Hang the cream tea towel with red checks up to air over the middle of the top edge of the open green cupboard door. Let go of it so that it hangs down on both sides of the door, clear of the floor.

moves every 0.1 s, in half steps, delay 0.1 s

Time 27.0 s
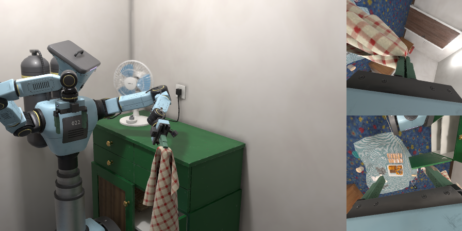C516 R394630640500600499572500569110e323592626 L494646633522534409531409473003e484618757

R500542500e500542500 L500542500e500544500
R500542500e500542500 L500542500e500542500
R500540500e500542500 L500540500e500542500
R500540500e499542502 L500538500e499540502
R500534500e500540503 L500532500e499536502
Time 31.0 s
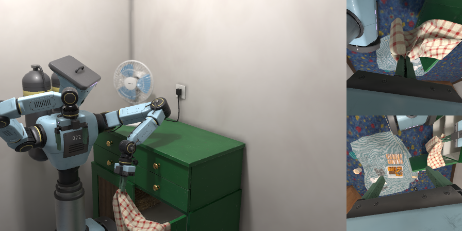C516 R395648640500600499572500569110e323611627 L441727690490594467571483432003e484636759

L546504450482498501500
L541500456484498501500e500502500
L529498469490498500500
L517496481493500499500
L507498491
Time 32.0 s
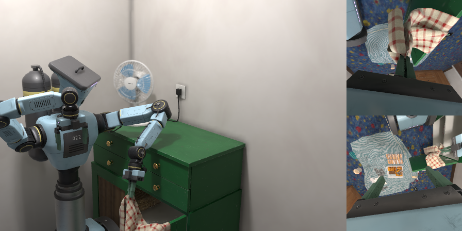C516 R394648640500600499572500569110e323611627 L452728678490588453572474436003e485640761

hold
hold
hold
hold
hold
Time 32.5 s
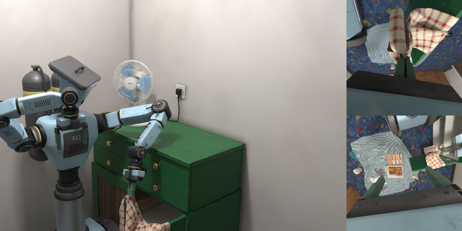C516 R394648640500600499572500569110e323611627 L452728678490588453572474436003e485640761

hold
hold
hold
hold
hold
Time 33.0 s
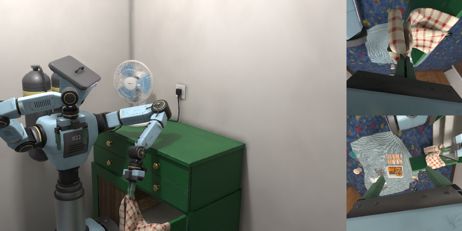C516 R394648640500600499572500569110e323611627 L452728678490588453572474436003e485640761

hold
hold
hold
hold
hold
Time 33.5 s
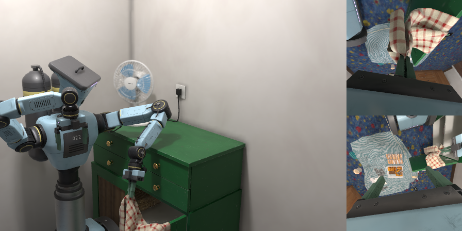C516 R394648640500600499572500569110e323611627 L452728678490588453572474436003e485640761

hold
hold
hold
L500500500500500500540
L500500500500500500540
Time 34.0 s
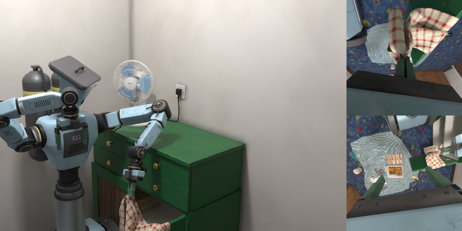C516 R394648640500600499572500569110e323611627 L452728678490588453572474436003e485640761

L500500500500500500540
L500500500500500500540
L500500500500500500539
hold
hold
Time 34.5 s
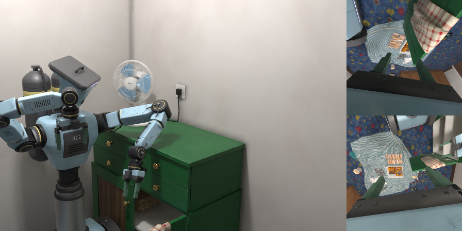C516 R394648640500600499572500569110e323611627 L452728678490588453572474436074e485640761

hold
hold
L499494502
L498486506
L497472510
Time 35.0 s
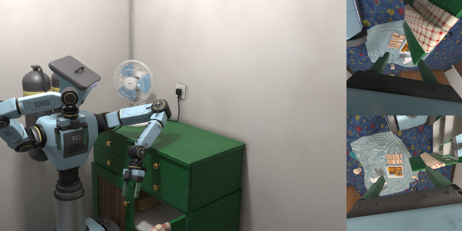C516 R394648640500600499572500569110e323611627 L452727679490588453572474436077e485639761

L496458515
L497444520503500500500
L497436523507498498500
L500430523509498495500
L500424523511498493500
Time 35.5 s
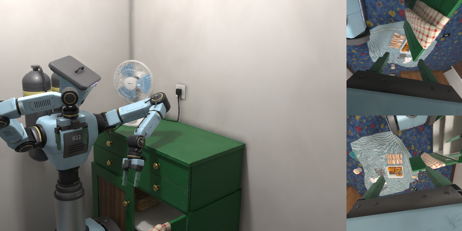C516 R394648640500600499572500569110e323611627 L451715683491589455572475436077e483631768

L501424521513498493500e482460524
L501428521513498493500
L502446517511498493500
L501464511506498495500
L501482506
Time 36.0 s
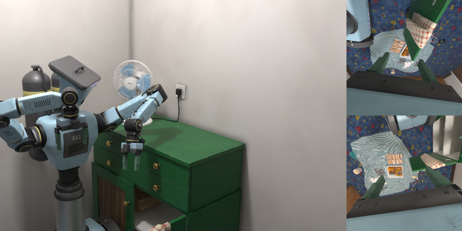C516 R394648640500600499572500569110e323611627 L451695689498594465572477435077e478620774

hold
hold
hold
hold
hold
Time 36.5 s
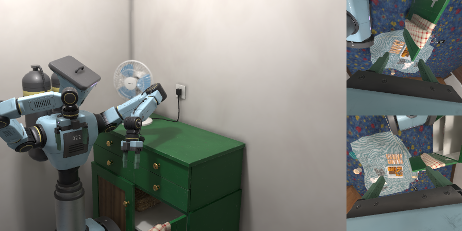C516 R394648640500600499572500569110e323611627 L451694689499594465572477435077e477619775

L501500498
hold
hold
hold
hold
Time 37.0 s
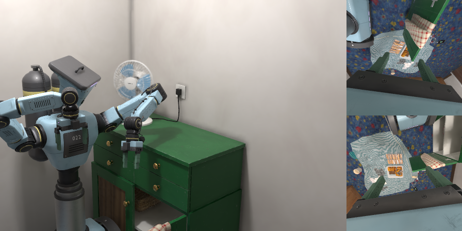C516 R394648640500600499572500569110e323611627 L451694689499594465572477435077e477619775

hold
hold
hold
hold
hold
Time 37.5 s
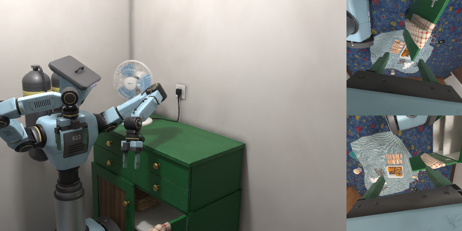C516 R394648640500600499572500569110e323611627 L451694689499594465572477435077e477619775

hold
hold
hold
hold
hold
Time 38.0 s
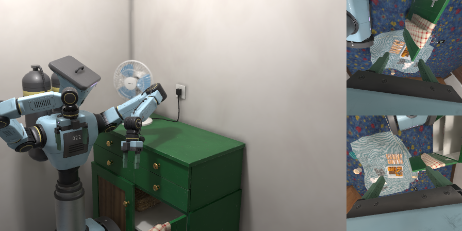C516 R394648640500600499572500569110e323611627 L451694689499594465572477435077e477619775

hold
hold
hold
hold
hold
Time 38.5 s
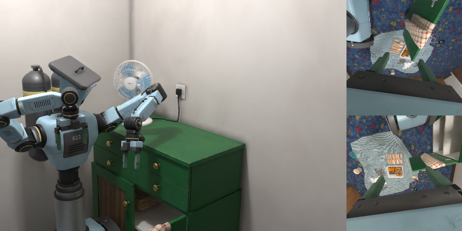C516 R394648640500600499572500569110e323611627 L451694689499594465572477435077e477619775

done
